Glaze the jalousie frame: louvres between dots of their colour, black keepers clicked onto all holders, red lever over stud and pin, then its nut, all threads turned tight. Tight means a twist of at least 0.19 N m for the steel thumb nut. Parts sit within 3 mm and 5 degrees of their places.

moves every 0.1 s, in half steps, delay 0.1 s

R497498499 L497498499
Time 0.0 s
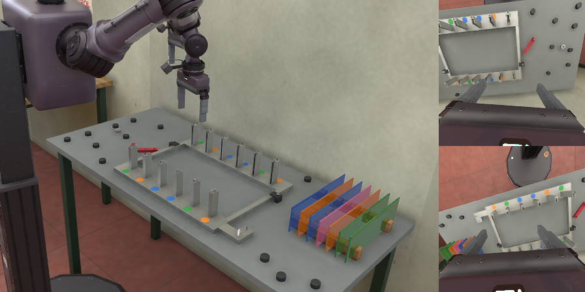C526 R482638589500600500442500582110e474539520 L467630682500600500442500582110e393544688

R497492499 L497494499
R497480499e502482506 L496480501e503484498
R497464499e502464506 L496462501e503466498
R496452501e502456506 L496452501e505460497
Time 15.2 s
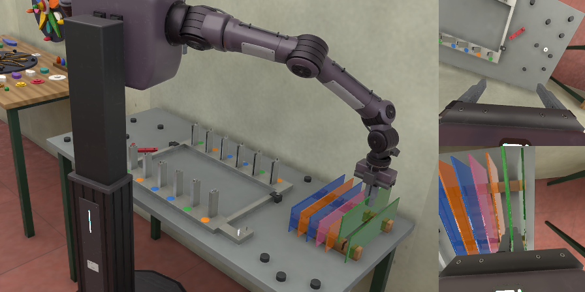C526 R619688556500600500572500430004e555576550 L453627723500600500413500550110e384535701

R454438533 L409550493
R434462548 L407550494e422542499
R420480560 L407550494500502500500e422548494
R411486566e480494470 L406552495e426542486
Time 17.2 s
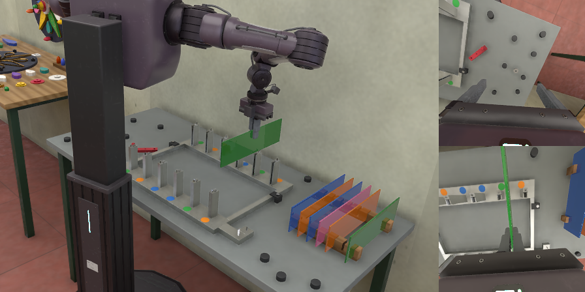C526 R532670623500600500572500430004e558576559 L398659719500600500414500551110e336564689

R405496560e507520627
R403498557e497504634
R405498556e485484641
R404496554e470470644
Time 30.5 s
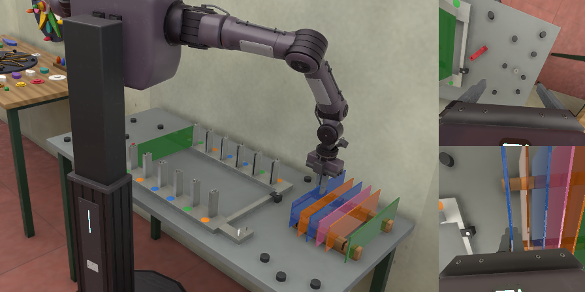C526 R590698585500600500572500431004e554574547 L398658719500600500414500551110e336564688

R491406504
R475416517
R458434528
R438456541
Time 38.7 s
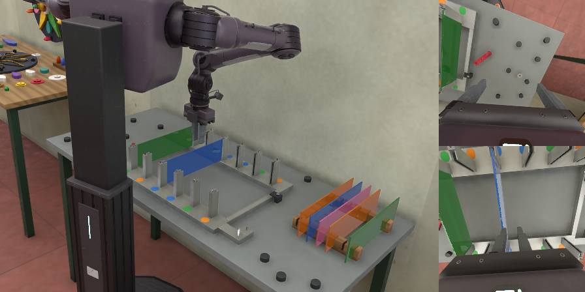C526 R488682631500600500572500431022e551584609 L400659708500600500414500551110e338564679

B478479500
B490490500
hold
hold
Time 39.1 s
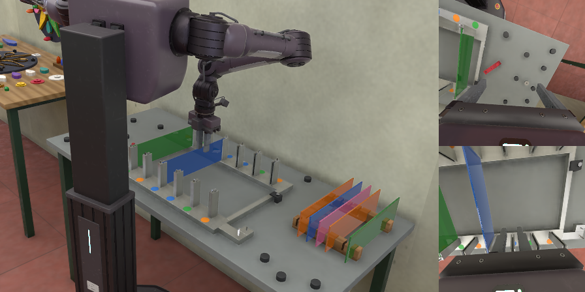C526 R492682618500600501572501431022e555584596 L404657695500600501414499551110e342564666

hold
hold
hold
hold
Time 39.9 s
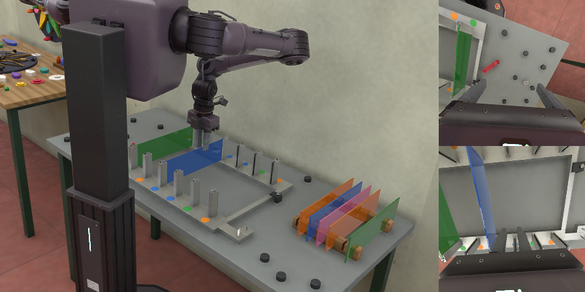C526 R491682620500600500572500431022e554584596 L403658697500600500414500551110e342564666

R549492484
R578490477
R601488474
R607488470
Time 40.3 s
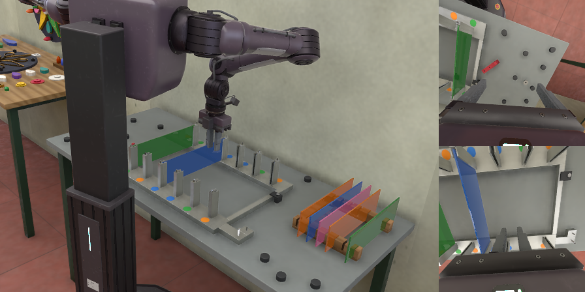C526 R504680617500600500572500431022e560581586 L403658697500600500414500551110e341564666

R605486467
R601486460e517470391
R599486454
R596486449
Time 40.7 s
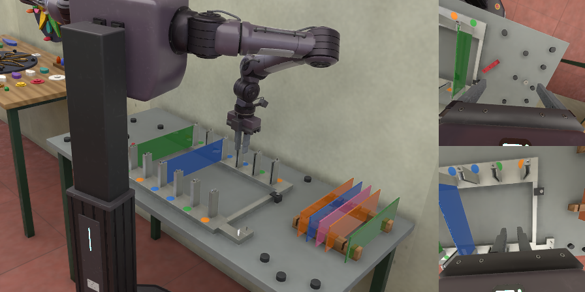C526 R527678610500600500572500431022e567574560 L403658697500600500414500551110e341564666

R596488442
R596486442
R594486443
R594486443
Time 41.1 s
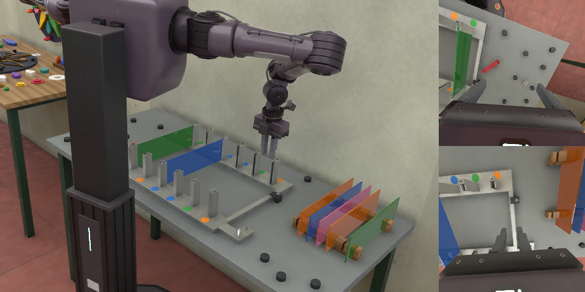C526 R548675597500600500572501431022e564572535 L403658697500600500414500551110e341564666

R593486441
R594486443
R593486441
R593486441
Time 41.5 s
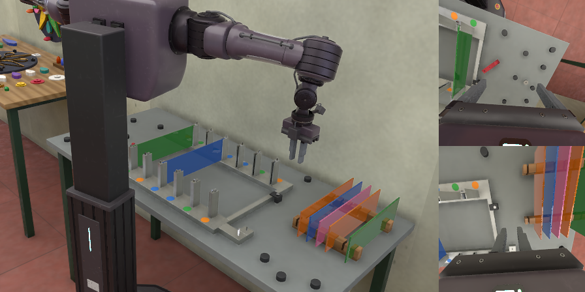C526 R569672585500600500572500431022e557572520 L403658697500600500414500551110e342564666

R594486443e485504481
R592486444e491508489
R591486442
R591486442
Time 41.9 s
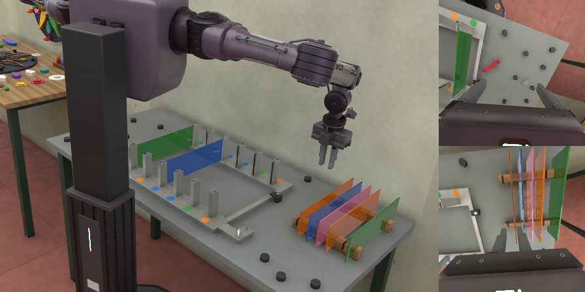C526 R590669572500600500572501431022e553573514 L404658697500600500414500551110e342564666

R591486442
R594484443
R591486445
R581488449
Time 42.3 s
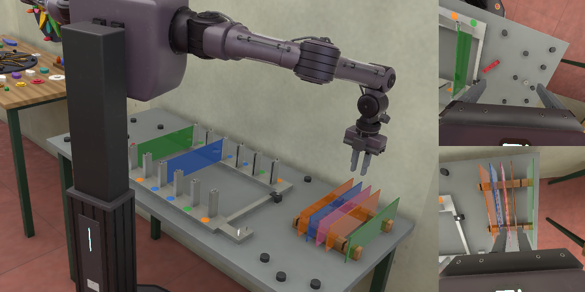C526 R611666559499600500572501431022e555572517 L404658697500600500414500551110e342564666

R568488455
R548490468
R528492481
R511494491
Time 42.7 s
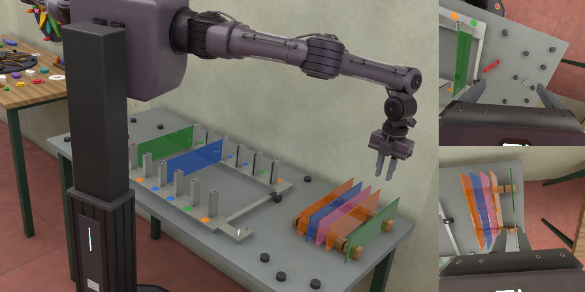C526 R625664551499600500572501431022e559571524 L404658697500600500414500551110e342564666

hold
hold
hold
hold
R494498499
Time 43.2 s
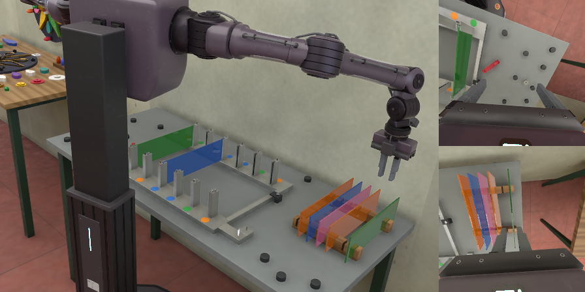C526 R626664550500600500572500431022e560571526 L404658697500600500414500551110e341564666

hold
hold
R497498499
hold
hold
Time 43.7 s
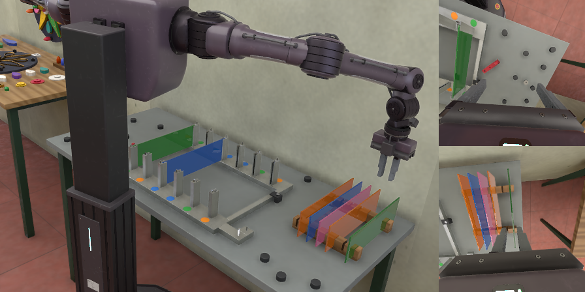C526 R625664550500600500572500431022e560571525 L404658697500600500414500551110e342564666

hold
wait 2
R497520499
R497548499
R497576499
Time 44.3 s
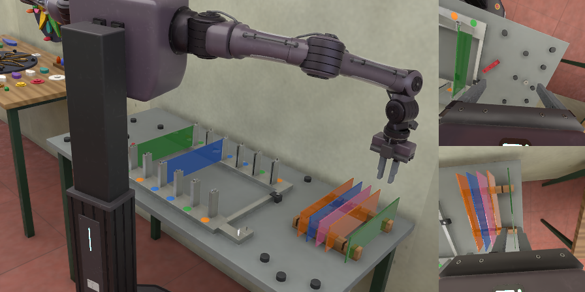C526 R625668550500600500572500431022e560571526 L404658697500600500414500551110e342564666

R499596498
R499604498
R499600498e514536558
R496586498
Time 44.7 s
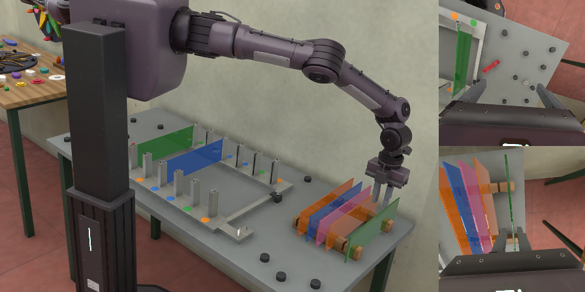C526 R626689550499600500572500431022e563576535 L404658697500600500414500551110e342564666

R497566499
R496546498
R497526499
R497510499
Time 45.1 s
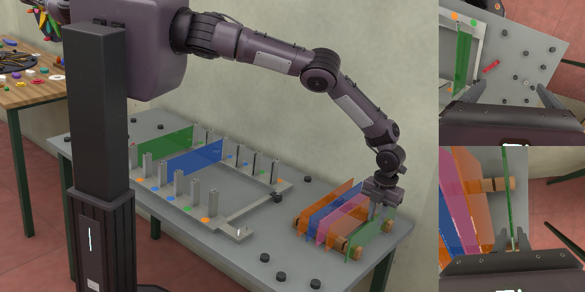C526 R625703550500600500572500431022e564585544 L404658697500600500414500551110e341564666

hold
R498498501
R498498501499500498478
R497498499
R497496499500500500500
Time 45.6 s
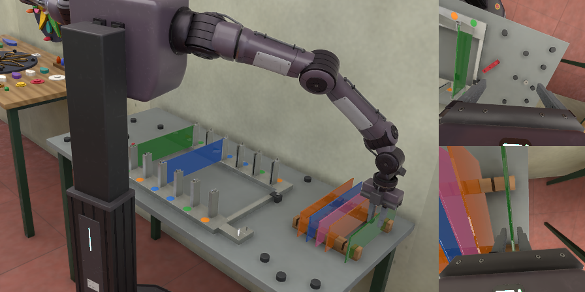C526 R626704550500600500572500431022e564586545 L404658697500600500414500551110e341564666

hold
hold
hold
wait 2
R497484499
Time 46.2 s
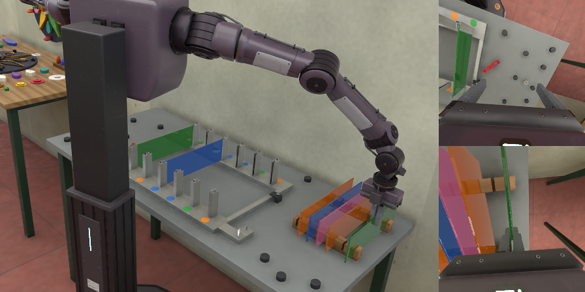C526 R626704550500600500572500431004e564586545 L404658697500600500414500551110e341564666

R497468499
R496446498
R491426501
R479410509
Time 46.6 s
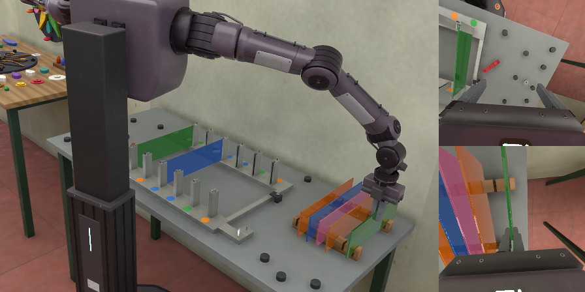C526 R626698550500600500572500431004e564581541 L404658697500600500414500551110e341564666

R467406515
R452418525
R437436535
R423456543
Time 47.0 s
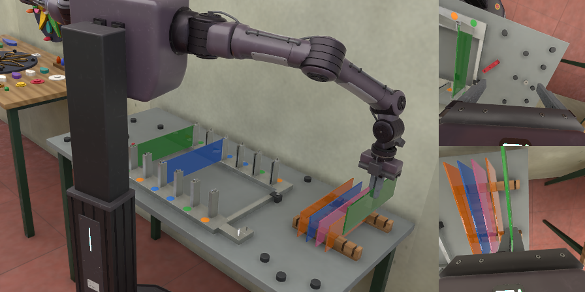C526 R619680553500600500572499431004e560573526 L404658697500600500414500551110e341564666

R414474547
R407486552
R404490554
R403492552
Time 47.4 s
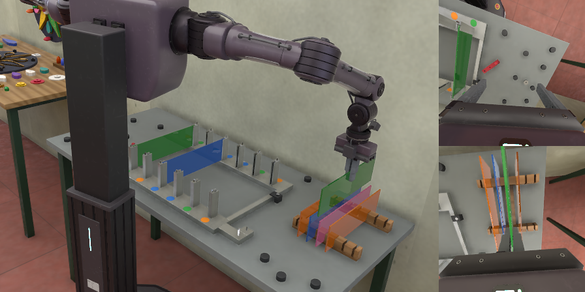C526 R601673564501600500572499431004e554572516 L404658697500600500414500551110e341564666

R402492551
R403492552
R404490554
R404490554
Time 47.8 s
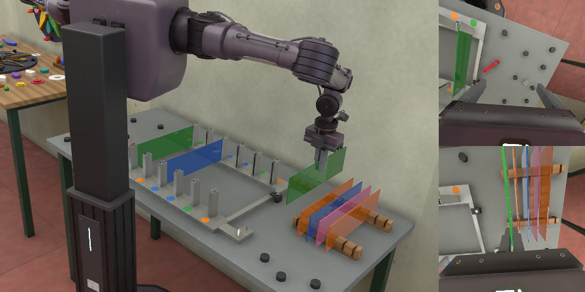C526 R580672576501600500572499430004e554571515 L404658697500600500414500551110e342564666

R403492552
R403492552
R404492551
R404492551
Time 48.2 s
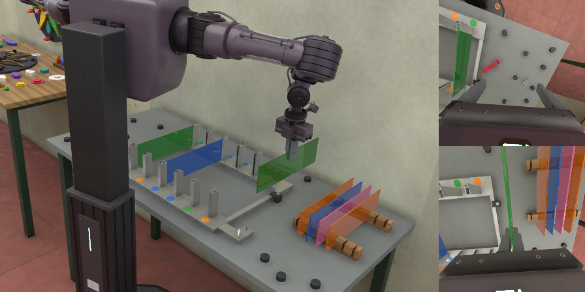C526 R559671588500600500572499431004e557572521 L404658697500600500414500551110e342564666

R403492552e532504582
R403494552e534498595
R404496551e527498609
R408498549e518504615
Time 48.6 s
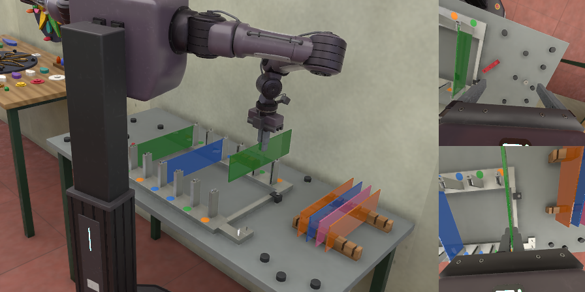C526 R538670600500600500572499431004e564572538 L404658697500600500414500551110e342564666

R411502547e508510617
R425510540e499514604
R445516529e494514581
R467516515e494510549
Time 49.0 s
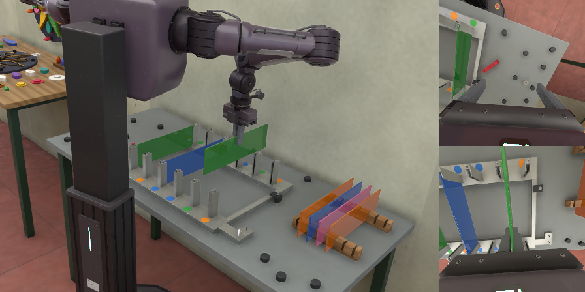C526 R519671611501600499572499431004e567574563 L403658697500600500414500551110e341564666

R484512505
R496506501
hold
hold
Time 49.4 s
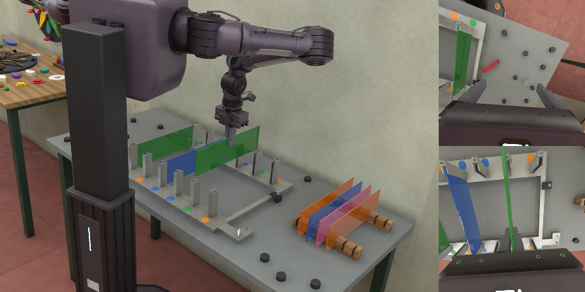C526 R514675614500600500572500431004e566576570 L403658697500600500414500551110e341564666

R501498497
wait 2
R502498496
hold
R502498496
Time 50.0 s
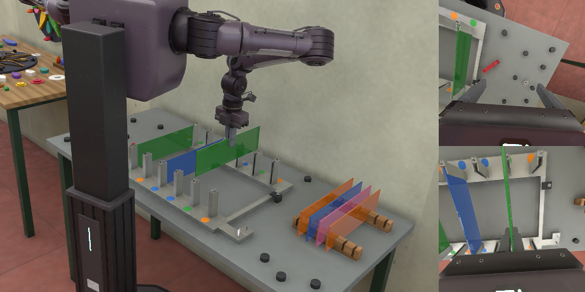C526 R515675613500600500572500431004e566576569 L403658697500600500414500551110e341564666

hold
hold
hold
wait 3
R499510498
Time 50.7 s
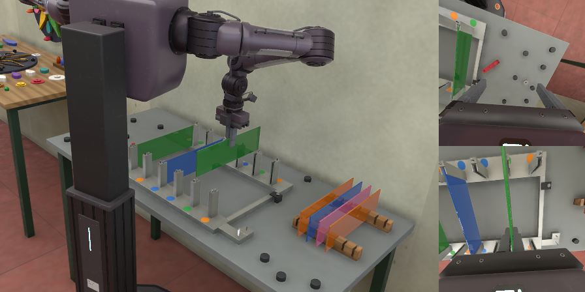C526 R515675613500600500572500431004e566576569 L403658697500600500414500551110e341564666

R499522498
R499522498
R500514500500502500500
R499506498
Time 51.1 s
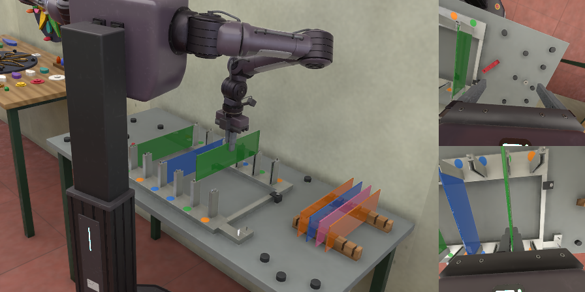C526 R515679613500600499572499431004e565578570 L403658697500600500414500551110e341564666

hold
hold
R501514497
R501534497
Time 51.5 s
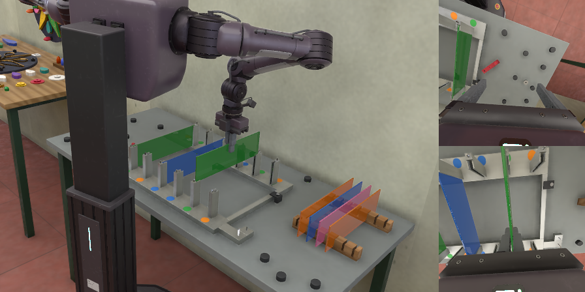C526 R515680613500600499572499430004e565579570 L403658697500600500414500551110e341564666

R501556497
R499570498
R499570498
R501560497
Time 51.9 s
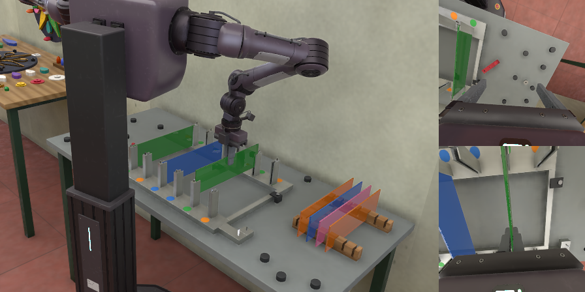C526 R515694613500600499572499430004e564584573 L403658697500600500414500551110e341564666

R499540498
R499518498e495506511
R499504498e498498508
hold
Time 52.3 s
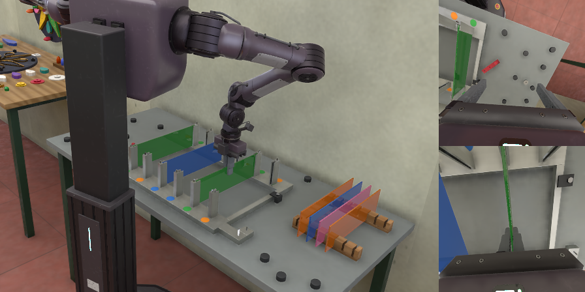C526 R515702613500600500572499430004e562589575 L403658697500600500414500551110e341564666

hold
hold
R499502498500500500518
hold
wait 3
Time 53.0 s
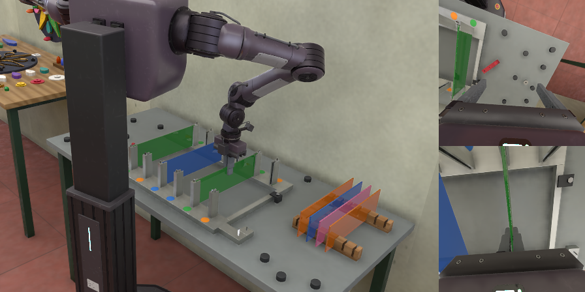C526 R515702613500600500572499430006e562589575 L403658697500600500414500551110e341564666

hold
hold
hold
R501478497
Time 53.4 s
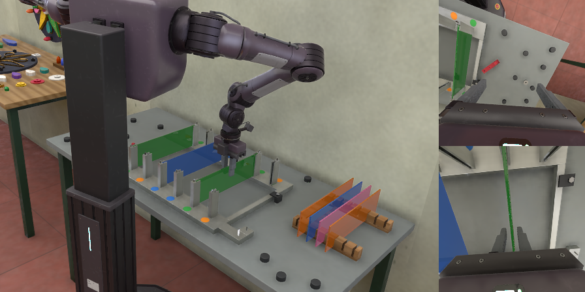C526 R515702613500600499572499430022e562589575 L403658697500600500414500551110e341564666

R502452496
R505428497
R512416492
R529424483
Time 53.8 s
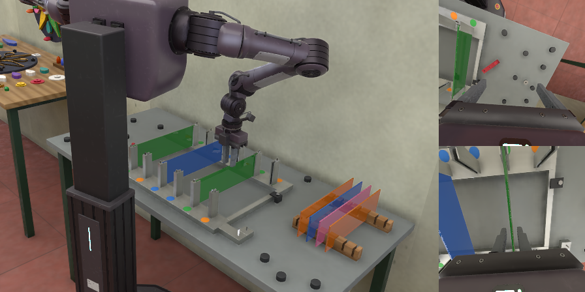C526 R516690613500600500572500430022e564585572 L403658697500600500414500551110e341564666

R552444470
R573466459
R588480452
R593484448
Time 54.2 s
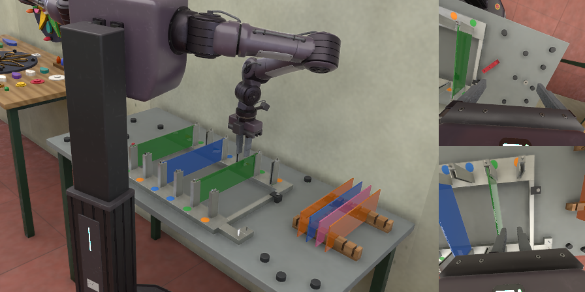C526 R528679606500600500572500430022e567577556 L403658697500600500414500551110e341564666

R591484449
R592482451
R592482451500500500500
R592484451
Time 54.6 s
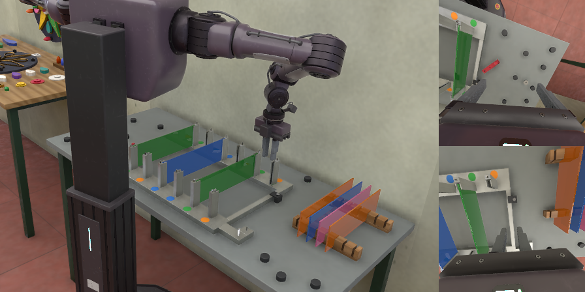C526 R549676595500600500572500430022e563573533 L403658697500600500414500551110e341564666

R591484449
R591482452
R591482452
R590482451
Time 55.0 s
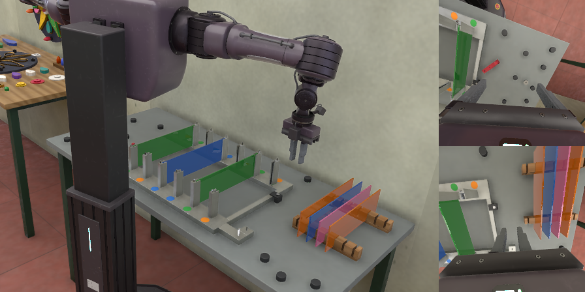C526 R569672585500600500572500430022e557571520 L403658697500600500414500551110e341564666

R590482451e489504483
R590482451e493506493
R591482452
R590484451
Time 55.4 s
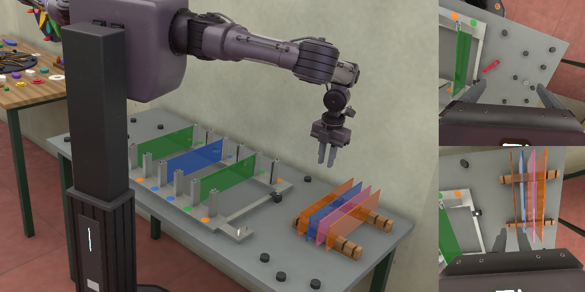C526 R590668574500600500572500430022e554572515 L404658697500600500414500551110e341565666

R588484452
R578484458
R563486465
R544490476
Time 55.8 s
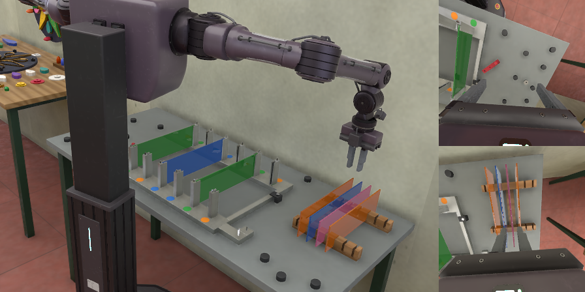C526 R608665564499600500572500430022e556571518 L404658697500600500414500551110e341565666

R526492485
hold
hold
R497498499
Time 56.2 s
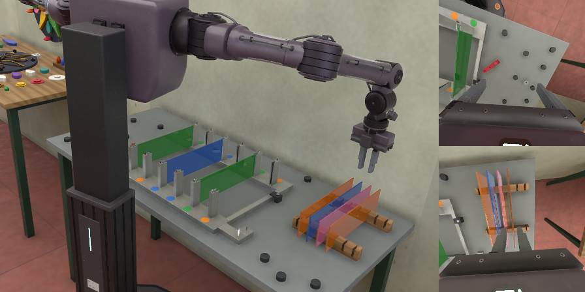C526 R614664561500600500572500430022e557571520 L404658697500600500414500551110e341565666

hold
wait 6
R494496499
hold
hold
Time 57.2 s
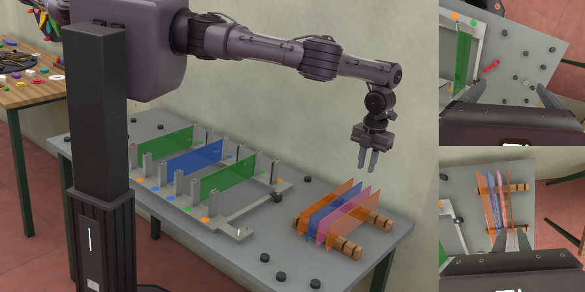C526 R614664561500600500572500430022e557571520 L404658697500600500414500551110e341565666

R497498499
hold
R497502499
R497522499
R497546499
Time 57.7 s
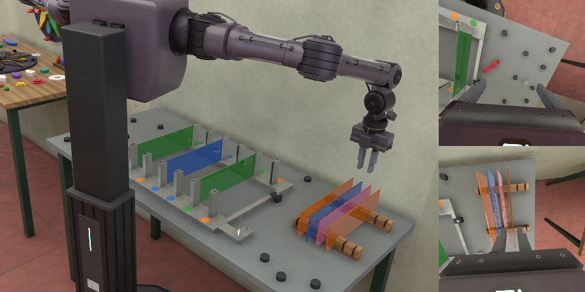C526 R613665561500600500572500430022e557571520 L404658697500600500414500551110e341565666

R497576499
R497598499
R497604499
R497600499
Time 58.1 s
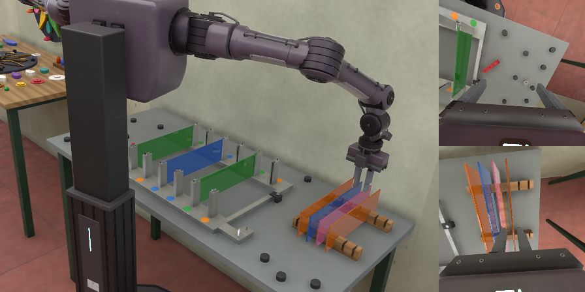C526 R613683561499600499572500430022e560573526 L404658697500600500414500551110e341565666

R497586499
R497568499
R496546498
R496526498
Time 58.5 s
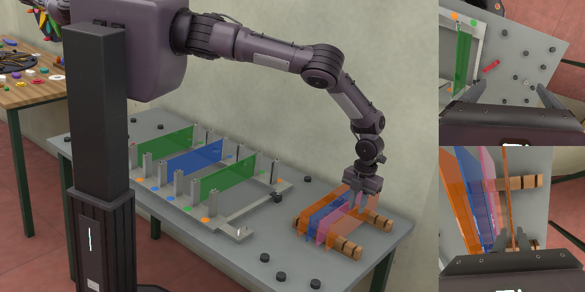C526 R613702561499600499572500430022e563580536 L404658697500600500414500551110e341565666

R499510498
hold
R497498499
R497498499500500500478
hold
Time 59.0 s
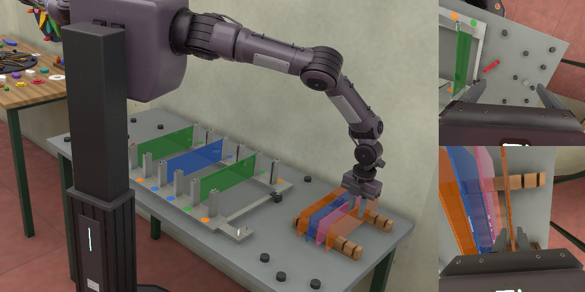C526 R613704561500600500572500430022e563582538 L404658697500600500414500551110e341565666

hold
hold
hold
hold
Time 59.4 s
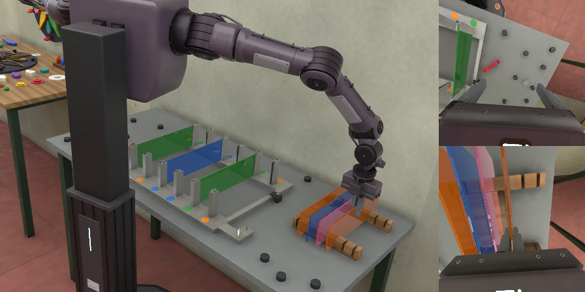C526 R613704561500600500572500430004e564582538 L404658697500600500414500551110e341565666

hold
hold
R497482499
R497466499
R499444498
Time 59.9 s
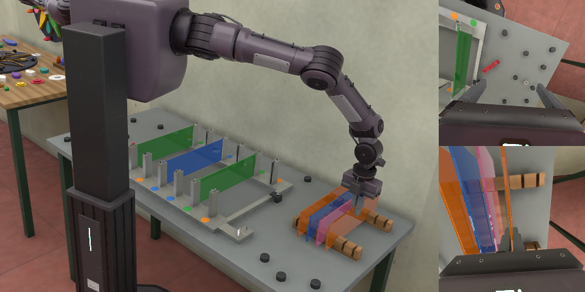C526 R613702561500600500572500430004e563581537 L404658697500600500414500551110e341565666

R496422498
R494406502
R486404504
R467418512
